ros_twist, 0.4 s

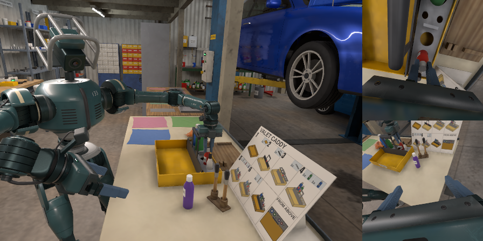R 612 -188 271, 14 81 -58, 99 -17 0, 110. L 532 391 128, 0 -1 -100, 66 75 -1, 18. Base. Camera 1032 -444 588, -60 74 -31, 77 64 4

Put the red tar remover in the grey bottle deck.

right_twist: {linear: {x: 0.000, y: 0.000, z: 0.000}, angular: {x: 0.00, y: 0.00, z: 0.00}}
right_gripper: {position: 0.110}
left_twist: {linear: {x: 0.000, y: 0.000, z: -0.006}, angular: {x: 0.00, y: 0.00, z: 0.00}}
left_gripper: {position: 0.011}
cmd_vel: {linear: {x: 0.000, y: 0.000}, angular: {z: 0.000}}
